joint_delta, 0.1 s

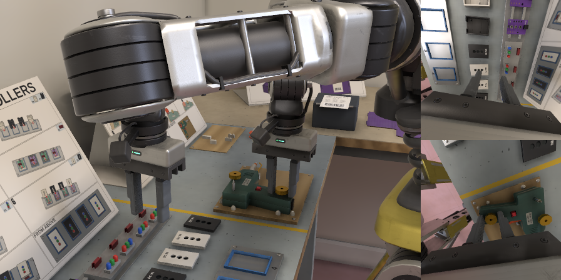R joints 94 1 -122 120 -103 61 -159, 237 12 53, 0 0 -100, 98 17 0, 30. L joints 93 73 -112 127 79 -74 150, 329 286 101, 0 0 -100, 100 10 0, 41. Torso joints 420. Base. Camera -163 810 495, 54 -76 -36, -82 -58 -1

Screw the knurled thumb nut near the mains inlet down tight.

R500500500500501500493500 B500500500
